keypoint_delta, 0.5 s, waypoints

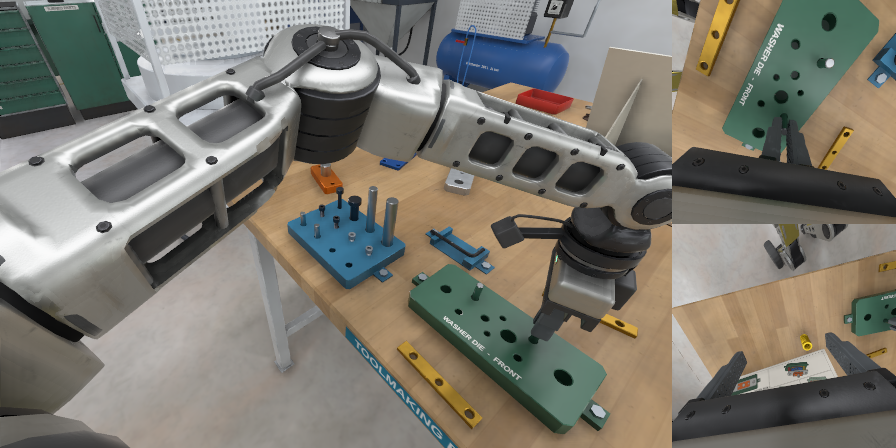R 379 211 -21, 1 100 0, -62 0 79, 110. L 266 365 244, 1 100 -1, 54 0 84, 9. Base. Head 29 39. Camera 427, 0 63 78, 100 0 0

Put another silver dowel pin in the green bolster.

R500500500 L500512501495501493505501507 B500500500
